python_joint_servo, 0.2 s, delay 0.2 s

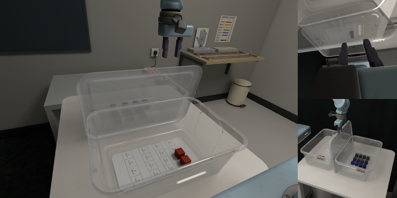R joints -21 30 -22 104 -2 60 -25, 546 39 326, -3 0 -100, 2 -100 0, 36. Torso joints 595. Base. Camera 100 298 441, 79 -37 -49, -39 -92 6
arm.servo_j([-0.363, 0.521, -0.391, 1.807, -0.032, 1.044, -0.441])
arm.gripper.move(0.036)
torso.move(0.595)
base.move(0.000, 0.000, 0.000)

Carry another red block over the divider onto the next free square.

arm.servo_j([-0.394, 0.458, -0.373, 2.098, 0.038, 0.826, -0.387])
